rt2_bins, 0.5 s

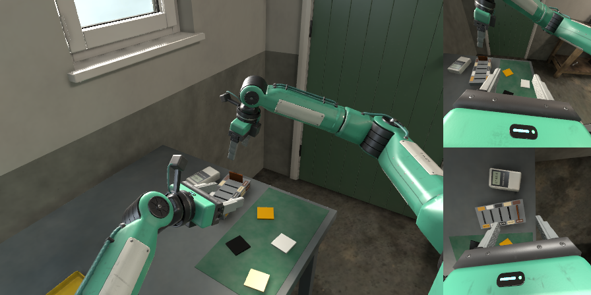R 654 -516 156, 25 -1 -97, -3 -100 0, 80. L 544 -230 224, -23 -90 -36, -97 25 0, 72. Camera 258 248 685, 44 -73 -52, -87 -48 -5

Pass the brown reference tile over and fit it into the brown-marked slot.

0 127 128 132 128 128 128 70 128 128 128 128 128 128 88
